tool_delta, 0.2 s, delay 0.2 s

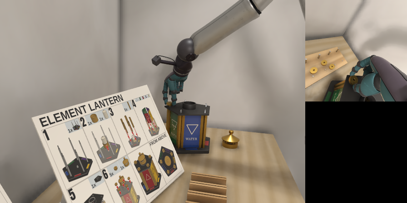R 77 288 1066, 0 100 0, -25 0 97, 3, tips 5 34 124, 27 60 126, 7 45 70, -10 42 62, -22 41 56. Base. Camera 1255, 1 26 97, 100 -3 0

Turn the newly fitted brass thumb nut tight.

R500499501500500500497t513506497i492493497m500500500r500500500l501500499 B500500500
